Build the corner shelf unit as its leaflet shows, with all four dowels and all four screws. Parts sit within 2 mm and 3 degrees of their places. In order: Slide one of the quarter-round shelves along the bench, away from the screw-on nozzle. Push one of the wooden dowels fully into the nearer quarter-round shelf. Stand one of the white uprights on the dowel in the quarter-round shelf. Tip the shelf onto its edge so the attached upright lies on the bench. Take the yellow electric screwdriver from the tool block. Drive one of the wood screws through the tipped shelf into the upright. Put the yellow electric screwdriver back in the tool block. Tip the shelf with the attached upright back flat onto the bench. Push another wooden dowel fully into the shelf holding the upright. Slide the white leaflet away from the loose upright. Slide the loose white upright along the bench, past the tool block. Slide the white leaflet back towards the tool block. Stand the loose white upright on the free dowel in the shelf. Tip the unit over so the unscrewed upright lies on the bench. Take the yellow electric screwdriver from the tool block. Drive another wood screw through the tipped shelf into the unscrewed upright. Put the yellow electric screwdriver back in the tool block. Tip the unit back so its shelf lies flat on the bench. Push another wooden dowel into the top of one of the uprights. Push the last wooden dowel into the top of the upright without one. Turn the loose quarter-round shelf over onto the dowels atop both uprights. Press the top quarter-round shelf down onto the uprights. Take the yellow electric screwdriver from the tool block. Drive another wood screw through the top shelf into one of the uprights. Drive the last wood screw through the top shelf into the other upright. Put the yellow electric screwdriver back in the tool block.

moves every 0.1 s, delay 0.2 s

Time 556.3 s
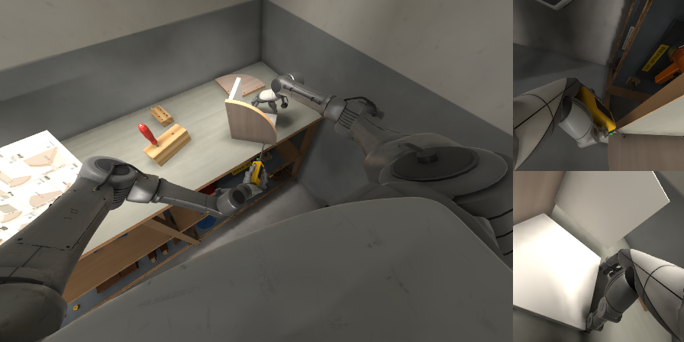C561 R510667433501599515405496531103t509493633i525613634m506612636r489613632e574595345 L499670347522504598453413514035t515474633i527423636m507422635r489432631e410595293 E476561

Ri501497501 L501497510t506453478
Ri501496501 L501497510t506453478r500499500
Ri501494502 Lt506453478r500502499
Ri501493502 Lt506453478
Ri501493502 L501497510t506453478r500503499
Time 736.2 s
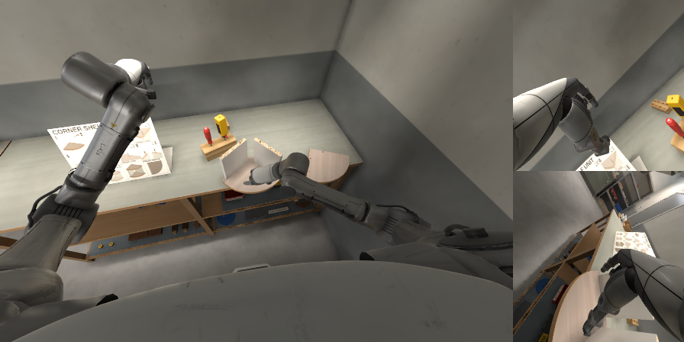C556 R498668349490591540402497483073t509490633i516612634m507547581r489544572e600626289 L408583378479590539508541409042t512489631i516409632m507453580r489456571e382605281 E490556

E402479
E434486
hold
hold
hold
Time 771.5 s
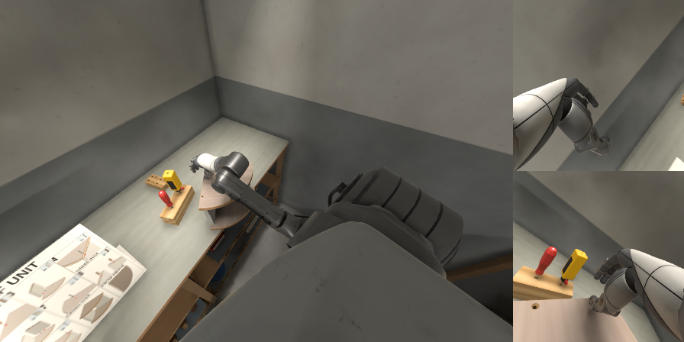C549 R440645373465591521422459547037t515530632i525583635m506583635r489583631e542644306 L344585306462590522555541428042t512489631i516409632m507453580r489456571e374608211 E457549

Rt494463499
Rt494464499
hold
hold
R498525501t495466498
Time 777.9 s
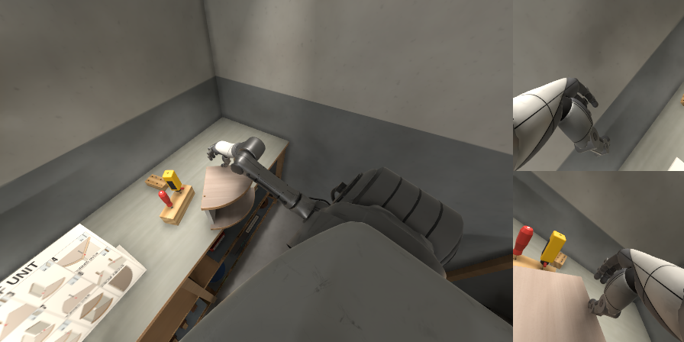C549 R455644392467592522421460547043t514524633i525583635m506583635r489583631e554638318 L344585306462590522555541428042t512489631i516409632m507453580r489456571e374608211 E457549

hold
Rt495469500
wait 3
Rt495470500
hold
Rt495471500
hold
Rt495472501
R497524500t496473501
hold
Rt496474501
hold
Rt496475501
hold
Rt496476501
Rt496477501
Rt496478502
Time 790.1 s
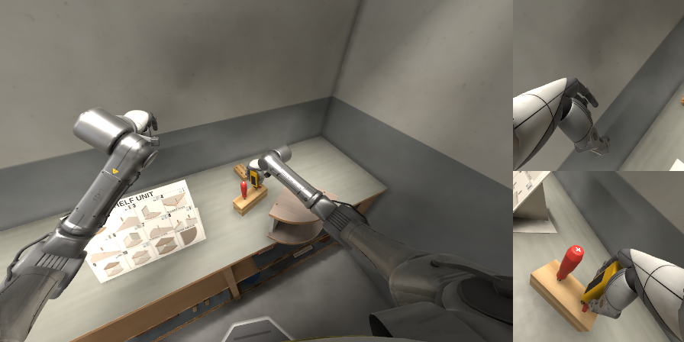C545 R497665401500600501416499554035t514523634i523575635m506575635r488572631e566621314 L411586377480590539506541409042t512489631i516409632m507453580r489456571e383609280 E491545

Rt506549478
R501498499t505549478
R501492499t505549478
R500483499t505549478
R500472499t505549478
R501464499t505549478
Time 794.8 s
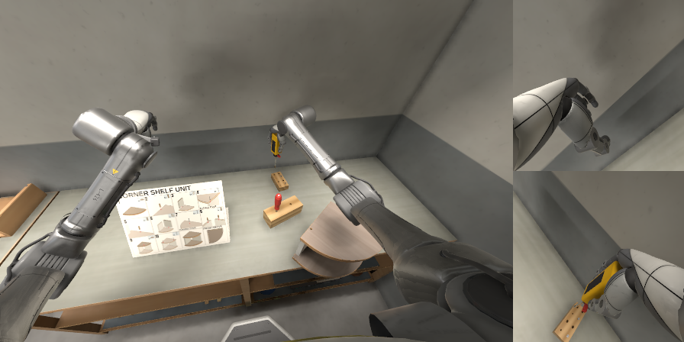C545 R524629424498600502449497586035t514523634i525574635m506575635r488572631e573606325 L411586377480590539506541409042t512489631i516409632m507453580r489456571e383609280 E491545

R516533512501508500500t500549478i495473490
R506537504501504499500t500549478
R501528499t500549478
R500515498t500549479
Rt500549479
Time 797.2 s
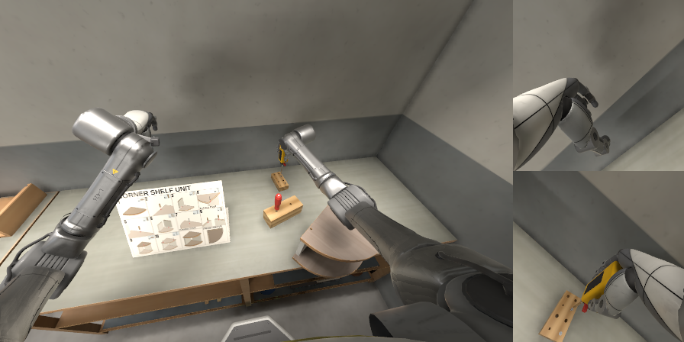C545 R534653433498600504467495594035t514523634i526574635m506575635r489571631e569610323 L411586377480590539506541409042t512489631i516409632m507453580r489456571e383609280 E491545

Rt499549478
Rt499549478r500492497
R501498498t499549478
R501500498t499549478
R500502498t499549478
R500503499t499549478
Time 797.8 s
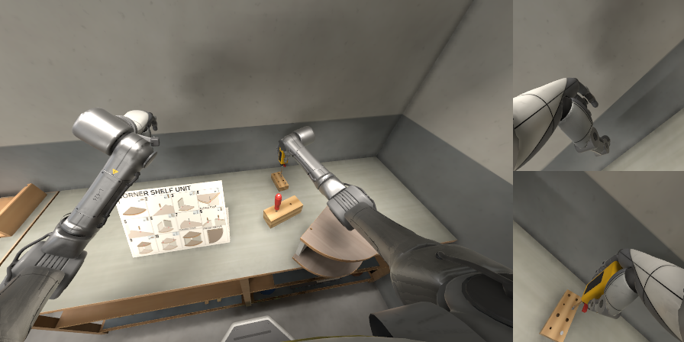C545 R534655433498600504467496594035t514523634i526574635m506575635r488571631e569610323 L411586377480590539506541409042t512489631i516409632m507453580r489456571e383609280 E491545

R500503499t499549478r501493498
R500503498t499549478
R500502498t499549478
Rt499549478m500484494
Rt499549478
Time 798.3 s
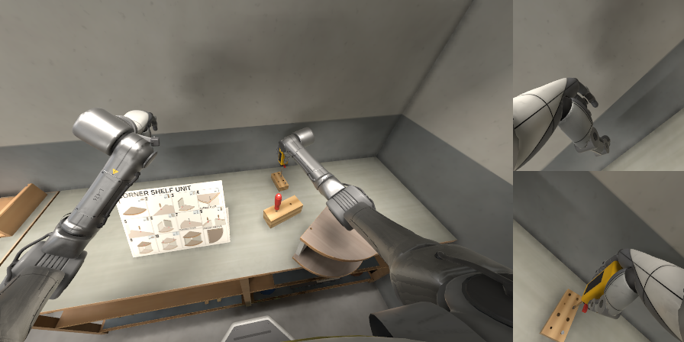C545 R534656433498600504467496594035t514523634i526574635m506575635r489571631e568610323 L411586377480590539506541409042t512489631i516409632m507453580r489456571e383609280 E491545

R501500499t499549478
R501498498t499549478
R501493498t499549479
R500488498t499549479
R500481499t499549479
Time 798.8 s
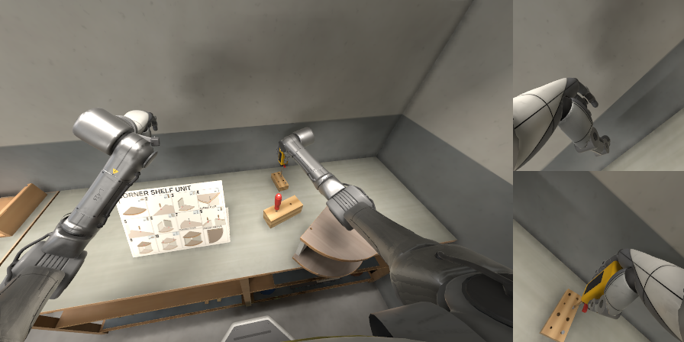C545 R534656433498600504467496594035t514523634i527574635m508575635r489571631e568610323 L411586377480590539506541409042t512489631i516409632m507453580r489456571e383609280 E491545

R500476498t499549478
R500471498t500549479
R500468498t500549479
R500464499t500549479
R500463499t500549479
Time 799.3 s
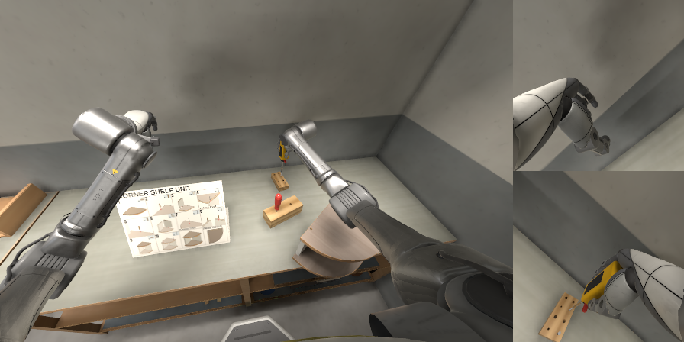C545 R534645433498600504467495594035t514523634i527574635m508575635r489571631e570609324 L411586377480590539506541409042t512489631i516409632m507453580r489456571e383609280 E491545

R500465498t500549479
R501472498t500549479
R501480498t500549479
R500487499t500549479
Rt500549479
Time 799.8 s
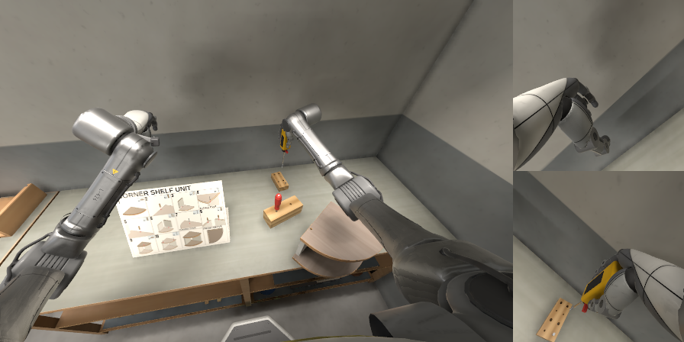C545 R534629433498600504467495594035t514523634i527574635m508575635r489571631e572604327 L411586377480590539506541409042t512489631i516409632m507453580r489456571e383609280 E491545

R500497498t500549479i495472489
Rt500549479
Rt500549479
Rt500549479i498471489
Rt500549479
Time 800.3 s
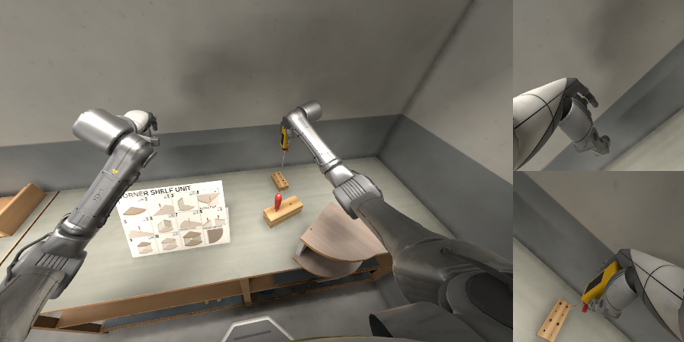C545 R534628433498600504467496594035t514523634i524574635m507575635r489571631e572603327 L411586377480590539506541409042t512489631i516409632m507453580r489456571e383609280 E491545

Rt500549479 B494500500
Rt500549479 B481500500
Rt500549479 B466500499
Rt500549479 B454500499
Rt500549479 B446501499
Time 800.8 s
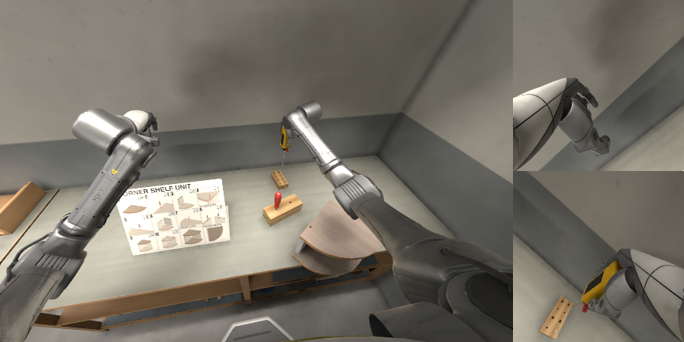C546 R534629431498600503467496594035t514523634i525574635m507575635r489571631e572603326 L411587375480590538506540409042t512489631i516409632m507453580r489456571e383608278 E491545

Rt500549479 B445501499
Rt500549479 B452500499
Rt500549479 B464500500
Rt500549479 B480500500
Rt500549479
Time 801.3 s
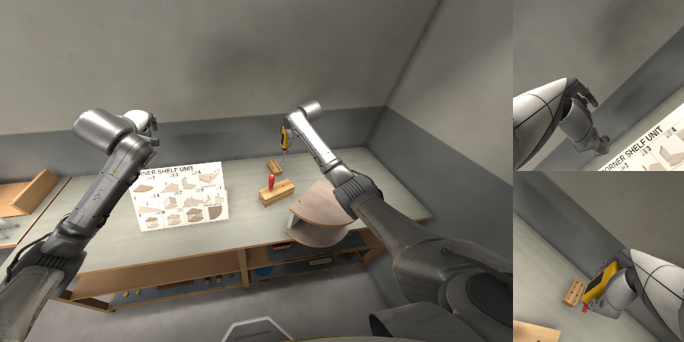C545 R534626434498600505467495594035t514523634i525574635m507575635r489571631e571603331 L411586378480590540506542409042t512489631i516409632m507453580r489456571e383609283 E491545

Rt500549479
R500499500t500549479
Rt500549479
Rt500549479
Rt500549479
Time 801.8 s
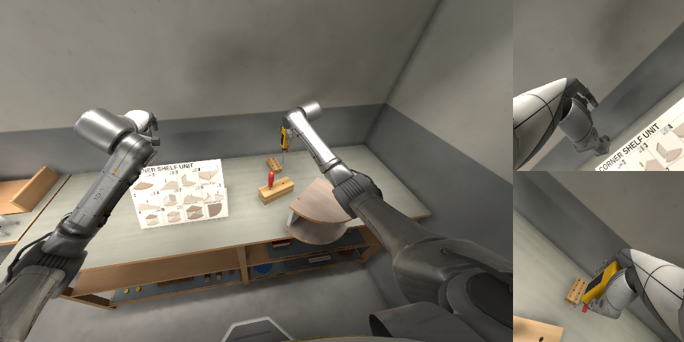C546 R534628433498600503467496594035t514523634i525574635m507575635r489571631e572602326 L411587377480590539506541409042t512489631i516409632m507453580r489456571e383608278 E491545

Rt500549479
Rt500549479
Rt500549479
Rt500549479r501492497
R501494492500498500500t500549479
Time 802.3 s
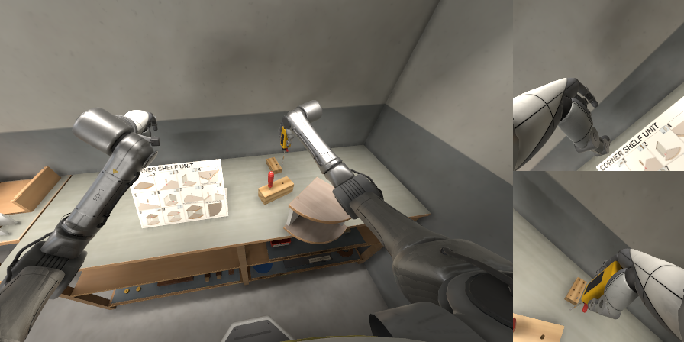C545 R534628433498600504467496594035t514523634i525574635m507575635r489571631e572603327 L411587377480590539506541409042t512489631i516409632m507453580r489456571e383609280 E491545

R502490484500495500500t500549479
R503484475500490500500t500549479r501493498
R505479465500486500500t500549479
R505475457500483500500t500549479
R506473454500481500500t500549479
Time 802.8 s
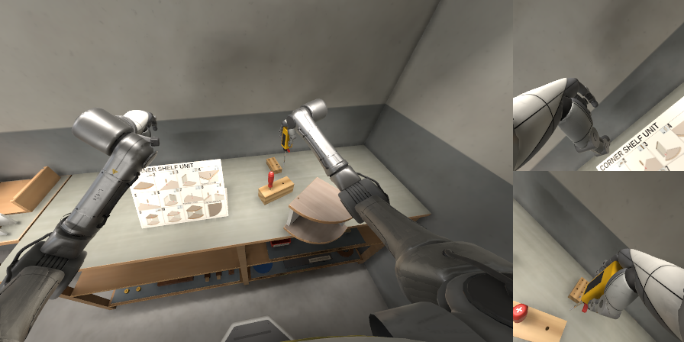C545 R535623426498600504458495590035t514523634i525574635m507575635r489572631e576605325 L411586376480590539506541409042t512489631i516409632m507453580r489456571e383609280 E491545

R506473453499480500500t500549479
R505473453499480500500t500549479m498483493
R505473453499480500500t500549479
R505473453498480500500t500549479
R505472453498480500500t500549479
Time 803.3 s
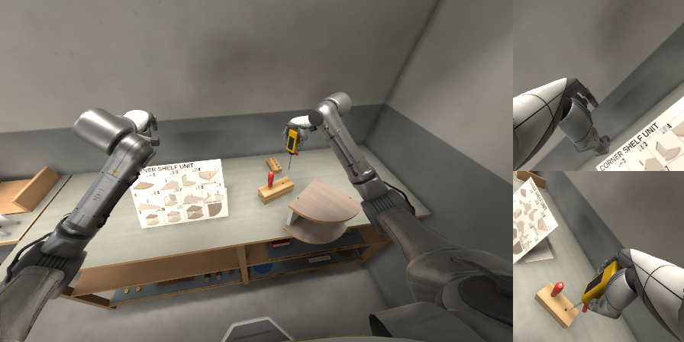C545 R538609400497600504427495568035t514523634i525574635m506575635r489572631e594607317 L411586377480590539506541409042t512489631i516409632m507453580r489456571e383609280 E491545

R505473453499480500500t500549479
R505473453499480500500t500549479
R505473453499480500500t500549479e526482496
R505475454499481499500t500549479e533475494
R505481456498482500500t499549479e532475492
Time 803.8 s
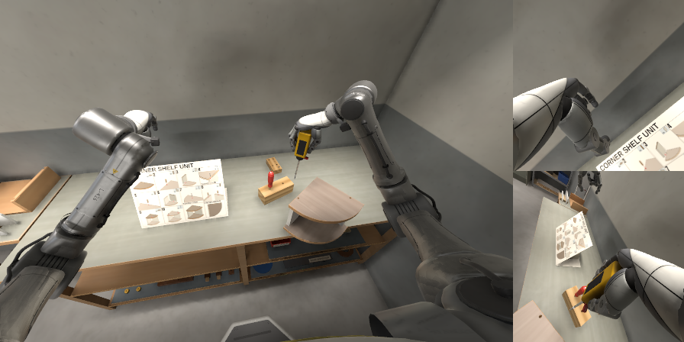C545 R540597378496600503409495541035t514523634i525574635m506575635r489572631e602605314 L411586377480590539506541409042t512489631i516409632m507453580r489456571e383609280 E491545

R504492466498486500500t499549479e521487491
R502507483499493500500t499549479
R500512495t499549479
R499507499t499549479
Rt499549479
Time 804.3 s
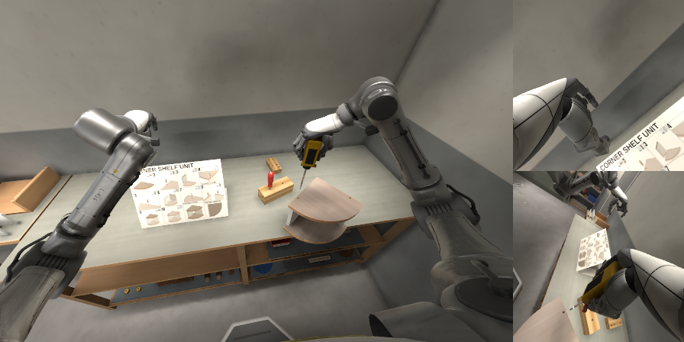C545 R542595362496600502402496519035t514523634i525574635m506575635r489572631e615598308 L411586377480590539506541409042t512489631i516409632m507453580r489456571e383609281 E491545

Rt499549479
Rt499549479
Rt499549479
R500499498t499549479
R499504498t499549479
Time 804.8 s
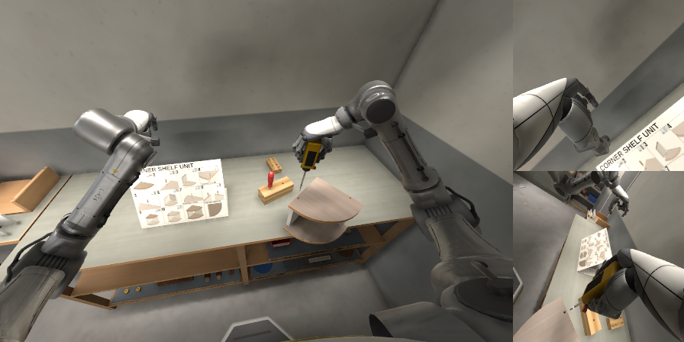C545 R542595362496600501402496519035t514523634i525574635m506575635r489572631e615598308 L411586377480590539506541409042t512489631i516409632m507453580r489456571e383609280 E491545

R499510498t499549479
R500513498499500500500t499549479
R500513497t499549479
R500513497t499549479
R500512497t499549479
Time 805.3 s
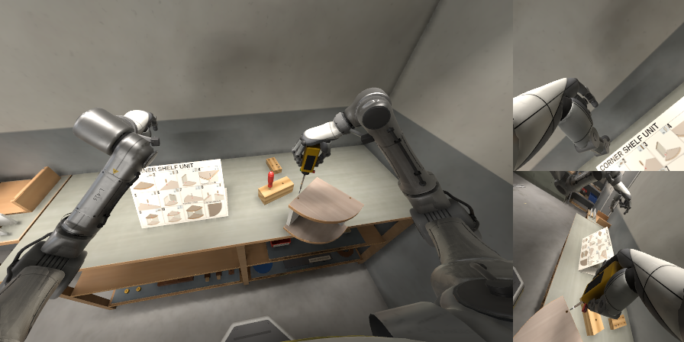C545 R542601362496600500402496520035t514523634i525574635m506575635r489572631e616601305 L411586377480590539506541409042t512489631i516409632m507453580r489456571e383609280 E491545

R500506498t499549479
Rt499549479
R499498498t499549479
Rt499549479
Rt499549479
Rt499549479
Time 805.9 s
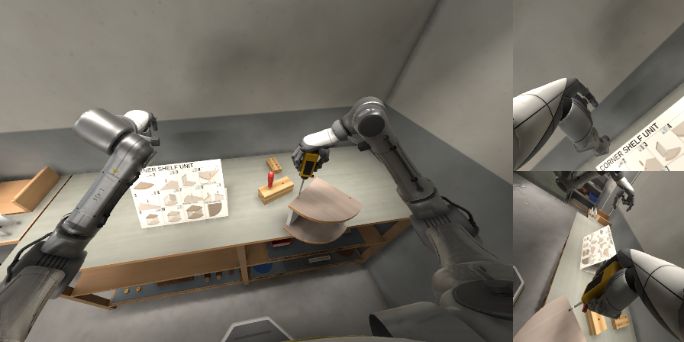C545 R542605362496600500402496520035t514523634i525574635m506575635r489572631e616603304 L411586377480590539506541409042t512489631i516409632m507453580r489456571e383609280 E491545

R500498499t499549479
Rt499549479
R499498499t499549479
R499498499t499549479
Rt499549479
Rt499549479
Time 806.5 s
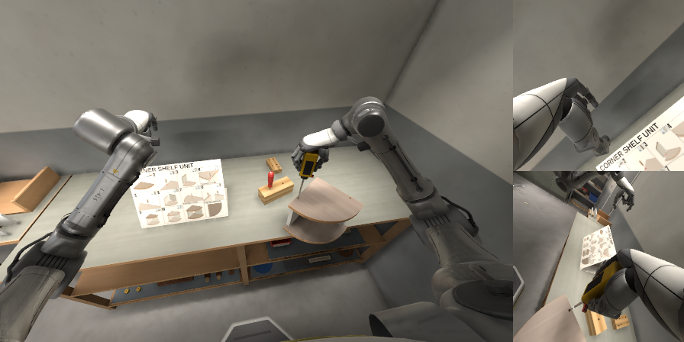C545 R542605362496600500402496519035t514523634i525574635m506575635r489572631e616603304 L411586377480590539506541409042t512489631i516409632m507453580r489456571e383609280 E491545

Rt499549479
R500500498t499549479
R500504499t499549479
R499505499t498549479
Rt498549479
Rt498549479m500484494
Rt498549479
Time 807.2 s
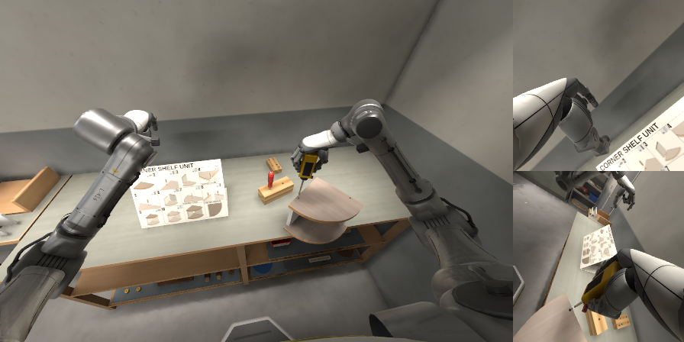C545 R542607362496600500402496519035t514523634i525574635m506575635r489572631e616604303 L411586377480590539506541409042t512489631i516409632m507453580r489456571e383609280 E491545

Rt498549479r500492497
R500499498t498549479i497472489
R500501498t498549479
Rt498549479r500493498
Rt498549479
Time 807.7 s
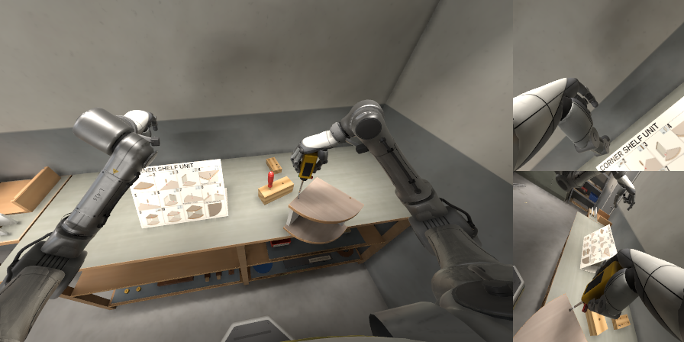C545 R542607362496600500402496519035t514523634i525574635m507575635r489571631e616604303 L411586377480590539506541409042t512489631i516409632m507453580r489456571e383609280 E491545

Rt498549479
Rt498549479r501493498
Rt498549479
R500500499t498549479
R500503499t498549479
R499505498t498549479
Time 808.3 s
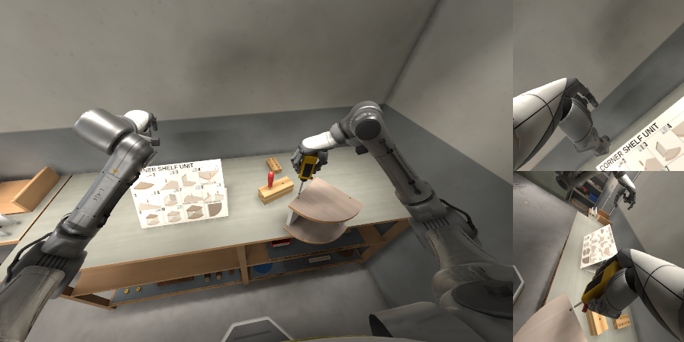C545 R542608362496600500402496519035t514523634i526574635m507575635r489572631e616605302 L411586377480590539506541409042t512489631i516409632m507453580r489456571e383609280 E491545

R499504498t498549479
R500504498t498549479
R500504498t498549479
R500504499t498549479
R500506499t498549479
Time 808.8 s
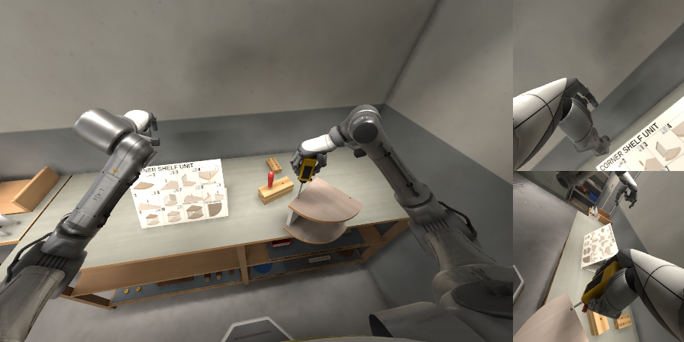C545 R542611362496600500402496520035t514523634i526574635m507575635r489572631e616606301 L411586377480590539506541409042t512489631i516409632m507453580r489456571e383609280 E491545

R500507499t498549479
R500508499t498549479
R500509500t498549479
Rt506550477i496472489r500494498
R501509499t506550477
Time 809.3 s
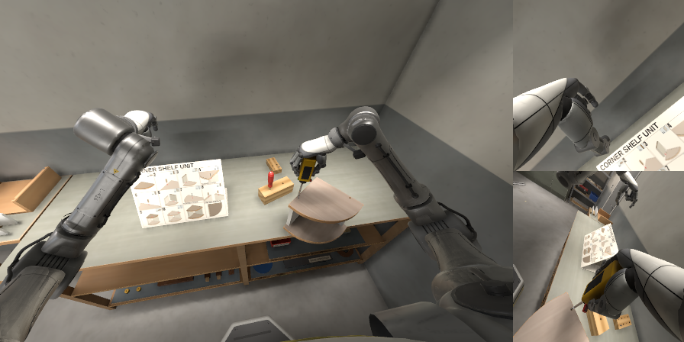C545 R542611362496600501402496519035t514523634i526574635m507575635r489572631e616607302 L411586377480590539506541409042t512489631i516409632m507453580r489456571e383609281 E491545

R501509499499500501500t506550477
Rt506550478
Rt506550478
R500509499t506550478
R500509499t506550478
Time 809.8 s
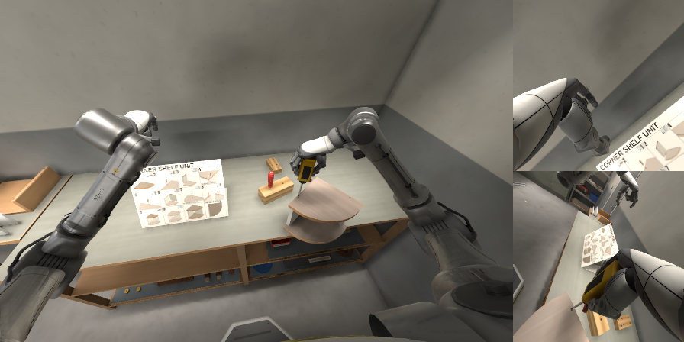C545 R542612363496600501402496519035t514523634i525574635m507575635r489572631e616607302 L411586378480590539506541409042t512489631i516409632m507453580r489456571e383609281 E491545

Rt506550478
Rt506550478
R501509499t506550478
Rt506550478
R500509499t506550478
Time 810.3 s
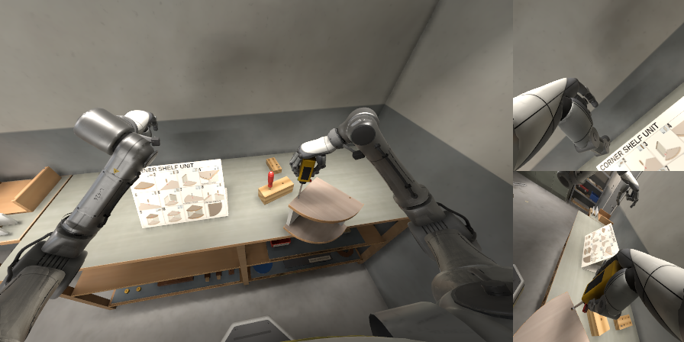C545 R542612363496600501402496519035t514523634i525574635m507575635r489572631e616607302 L411586378480590539506541409042t512489631i516409632m507453580r489456571e383609281 E491545

Rt506550478
Rt506550478
Rt506550478
R501509499t506550478
Rt506550478
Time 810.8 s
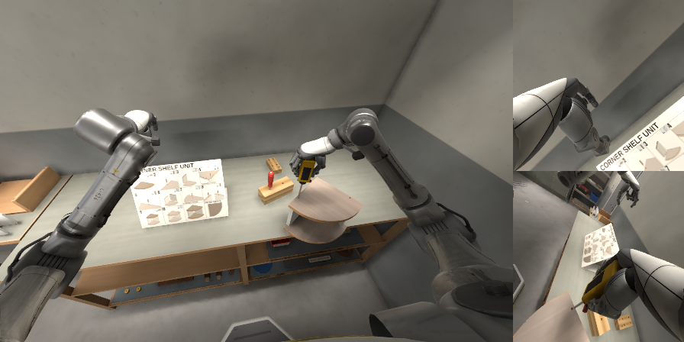C545 R542613363496600501402496519035t514523634i525574635m507575635r489572631e616607302 L411586378480590539506541409042t512489631i516409632m507453580r489456571e383609281 E491545

R500509499t506550478
Rt506550478
Rt506550478
R501509499t506550478
Rt506550478
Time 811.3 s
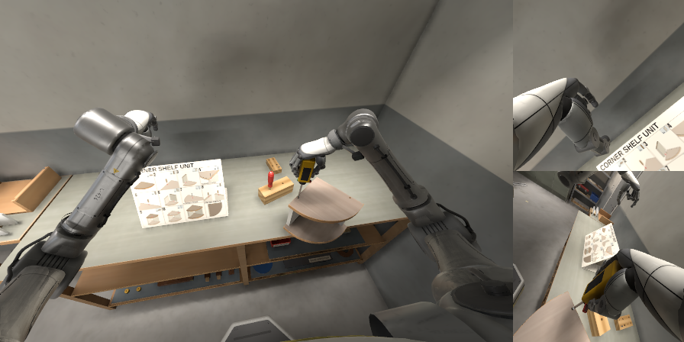C545 R542613363496600501402496518035t514523634i525574635m507575635r489572631e616607301 L411586378480590539506541409042t512489631i516409632m507453580r489456571e383609281 E491545

R500509499t506550478
Rt506550478
R500509499t506550478
Rt506550478
R501509499t506550478
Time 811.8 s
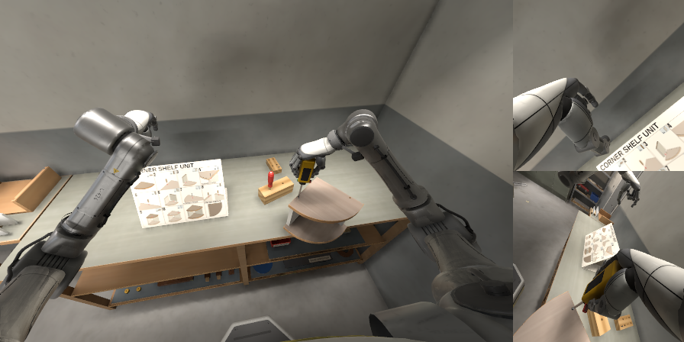C545 R542614363496600501402496518035t514523634i525574635m507575635r489572631e616607301 L411586378480590539506541409042t512489631i516409632m507453580r489456571e383609281 E491545

Rt506550478
R500509499t506550478
R500509499t506550478
R500510499t506550478
Rt506550478
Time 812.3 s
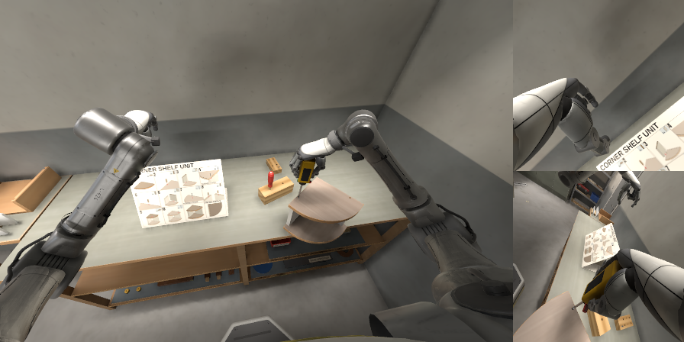C545 R542614363496600501402496518035t514523634i525574635m507575635r489572631e616608301 L411586378480590539506541409042t512489631i516409632m507453580r489456571e383609281 E491545

Rt506550478
Rt506550478
Rt506550478
Rt506550478
R501509499t506550478
